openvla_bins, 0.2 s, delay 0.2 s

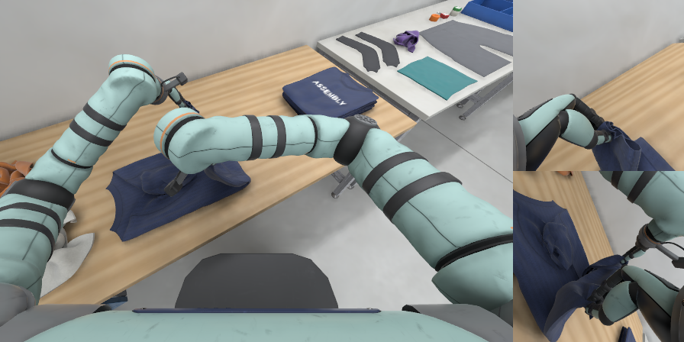R -116 -31 465, 26 37 89, -62 -65 45, 0, tips 12 26 103, 17 36 103, 3 35 103. L -218 -199 566, 32 33 89, 46 77 -44, 0, tips 12 -27 105, 17 -40 105, 3 -40 107. Base. Head 0 53. Camera 1375, 0 -52 -86

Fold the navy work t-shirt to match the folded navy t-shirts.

126 133 136 138 139 117 0 128 128 128 128 128 128 128 128 128 126 133 135 140 143 119 0 128 128 128 128 128 128 128 128 128 128 128 128 128 128
